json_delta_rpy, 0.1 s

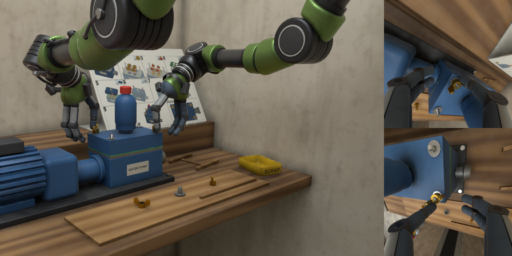R 617 -92 152, -3 31 -95, 8 -95 -31, 47, tips 0 -31 145, 12 33 146, -12 33 146. L 715 98 152, 13 -28 -95, 41 -86 30, 48, tips 0 31 145, 12 -33 146, -12 -33 147. Base. Camera -199 575 375, 71 -67 -21, -68 -73 3

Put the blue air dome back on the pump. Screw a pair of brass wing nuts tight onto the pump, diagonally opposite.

{"right": {"grip": 0.40, "thumb": {"thumb_x": 0.0, "thumb_y": -1.1, "thumb_z": 0.8}}, "left": {"grip": 0.40, "thumb": {"thumb_x": 0.0, "thumb_y": 1.0, "thumb_z": -0.3}}}
